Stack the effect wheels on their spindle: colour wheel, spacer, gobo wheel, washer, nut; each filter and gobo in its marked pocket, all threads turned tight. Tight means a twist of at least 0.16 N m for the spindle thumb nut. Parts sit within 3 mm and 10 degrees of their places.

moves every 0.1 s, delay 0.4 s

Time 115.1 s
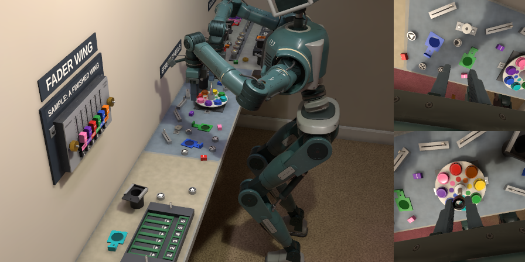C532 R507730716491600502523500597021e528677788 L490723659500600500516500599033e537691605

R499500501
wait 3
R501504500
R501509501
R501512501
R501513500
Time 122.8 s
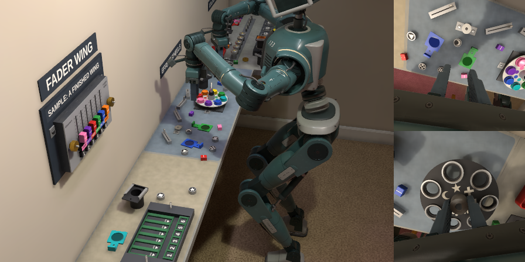C532 R517741795500600500471500596028e566695852 L490723659500600500516500599033e537692605

R495495450499513500500
R496499448500513500500
R496500448500513500500
R495499448500513500500
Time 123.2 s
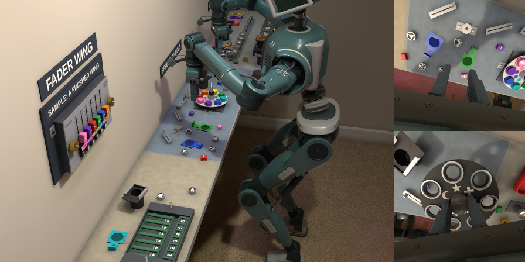C532 R516729786500600501480500598028e559689847 L490723659500600500516500599033e537692605

R495499448499513500500
R495500451499513501500e478489460
R496500455500512501500
R497499466500508500500
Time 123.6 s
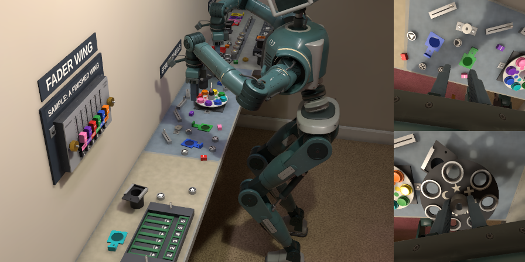C532 R514728764500600501499499600028e545683834 L490723659500600500516500599033e537691605

R498499478499505500500
R498499490
hold
R500499499500500500500
